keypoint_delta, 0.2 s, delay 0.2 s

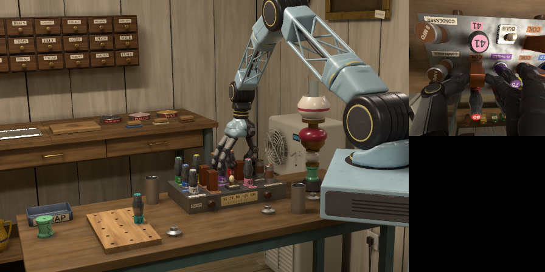R 124 537 1990, -5 100 -2, -93 -5 -36, 26, tips 0 -26 174, 30 95 177, 0 24 177, -30 95 176. Base. Camera 669, -1 21 98, 100 3 0

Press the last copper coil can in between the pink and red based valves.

R500500500476498491525501510t500505499i500501499m500490497r500500500
